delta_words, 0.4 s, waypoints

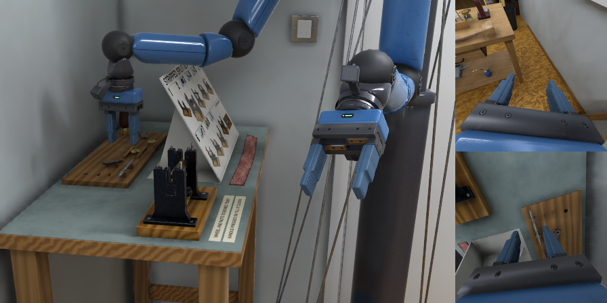R -252 397 1261, 0 100 0, -97 0 23, 47. L 150 283 692, -36 57 -73, -82 18 55, 66. Base. Camera 514, 0 32 95, 100 -1 0

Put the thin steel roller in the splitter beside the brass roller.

R left 5 down 7 away 12 ccw 5 L away 1
